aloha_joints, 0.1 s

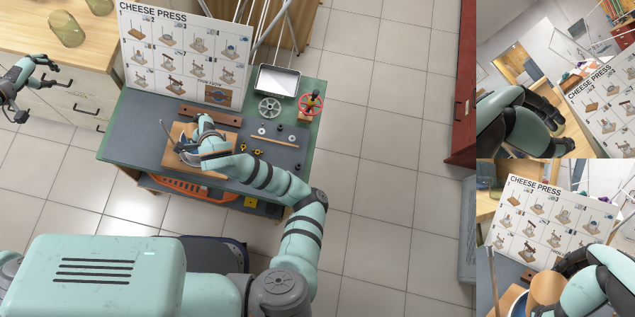R joints 48 28 -39 123 59 -111 124, 465 -5 209, 9 51 -85, 98 -18 0, 41, tips 13 11 105, 18 64 105, 3 65 105. L joints 30 82 -6 112 90 -54 42, 537 332 343, 37 -27 -89, -89 16 -42, 19, tips 13 -23 105, 18 -55 106, 3 -55 105. Torso joints 259. Base. Camera 132 -151 1069, 29 2 -96, 6 -100 0
[0.519, 1.427, -0.096, 1.950, 1.568, -0.947, 0.735, 0.24, 0.013, -0.023, 0.105, 0.018, -0.055, 0.106, 0.003, -0.055, 0.105, 0.842, 0.486, -0.688, 2.155, 1.038, -1.931, 2.171, 0.51, 0.013, 0.011, 0.105, 0.018, 0.064, 0.105, 0.003, 0.065, 0.105, 0.259, 0.000, 0.000, 0.000]

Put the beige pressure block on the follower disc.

[0.519, 1.426, -0.096, 1.949, 1.568, -0.946, 0.733, 0.24, 0.013, -0.023, 0.105, 0.018, -0.055, 0.106, 0.003, -0.055, 0.106, 0.831, 0.485, -0.693, 2.150, 1.020, -1.913, 2.159, 0.33, 0.014, 0.028, 0.102, 0.017, 0.053, 0.103, 0.004, 0.058, 0.104, 0.259, 0.000, 0.000, 0.000]
